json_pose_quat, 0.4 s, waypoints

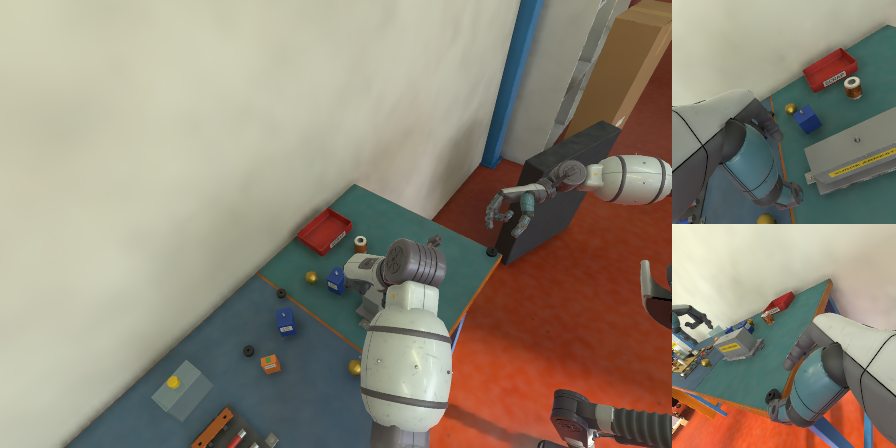R 487 -380 52, 8 91 -40, 100 -10 -1, 32, tips 21 22 153, 22 94 154, 8 55 93. L 749 30 152, 0 1 -100, -99 17 0, 48, tips 22 -11 153, 22 -104 155, 8 -54 93. Base. Camera 555 453 923, 35 -57 -74, -90 -42 -10
{"right": {"position": [0.487, -0.380, 0.052], "rotation": [0.373, -0.621, -0.559, -0.403], "gripper": 0.032, "thumb": [0.021, 0.022, 0.153], "index": [0.022, 0.094, 0.154], "middle": [0.008, 0.055, 0.093]}, "left": {"position": [0.749, 0.030, 0.152], "rotation": [0.002, -0.645, 0.764, 0.002], "gripper": 0.048, "thumb": [0.022, -0.011, 0.153], "index": [0.022, -0.104, 0.155], "middle": [0.008, -0.054, 0.093]}, "base": [0.000, 0.000, 0.000]}

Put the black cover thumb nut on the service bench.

{"right": {"position": [0.488, -0.369, 0.044], "rotation": [0.375, -0.618, -0.554, -0.413], "gripper": 0.028, "thumb": [0.021, 0.024, 0.153], "index": [0.022, 0.092, 0.155]}, "left": {"thumb": [0.021, -0.010, 0.153], "middle": [0.008, -0.054, 0.094]}}
